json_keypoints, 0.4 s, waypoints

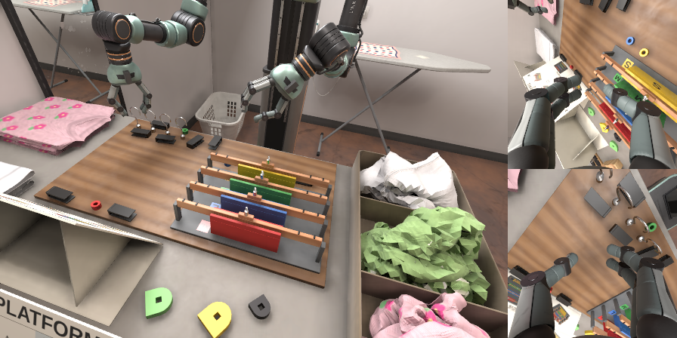R 528 -301 978, 0 0 -100, -85 53 0, 42, tips 0 -30 145, 12 29 147, -12 28 147. L 508 93 1068, 35 -61 -71, -36 61 -71, 32, tips 0 25 145, 12 -24 147, -12 -24 147. Base. Camera 1084 324 1397, -72 -27 -64, -40 92 6
{"right": {"points": [528.5, -301.6, 1097.8, 554.0, -317.9, 977.6, 501.9, -285.0, 977.9], "thumb": [0.0, -30.1, 145.4], "index": [11.5, 28.8, 146.7], "middle": [-11.5, 28.4, 146.8]}, "left": {"points": [465.5, 166.0, 1153.0, 498.5, 108.5, 1049.7, 517.3, 76.8, 1086.4], "thumb": [0.0, 25.1, 145.0], "index": [11.5, -24.1, 146.7], "middle": [-11.5, -23.8, 146.7]}, "base": [0.0, 0.0, 0.000]}

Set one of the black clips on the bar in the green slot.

{"right": {"points": [529.5, -303.3, 1096.9, 554.7, -319.3, 976.7, 502.8, -286.5, 977.1], "thumb": [0.0, -29.7, 145.7], "index": [11.5, 29.2, 146.8], "middle": [-11.5, 28.8, 146.8]}, "left": {"points": [466.4, 164.2, 1152.8, 499.4, 106.9, 1049.3, 518.1, 75.2, 1086.0], "thumb": [0.0, 25.2, 145.0], "index": [11.5, -24.2, 146.6], "middle": [-11.5, -23.6, 146.6]}, "base": [47.4, -81.6, 0.218]}
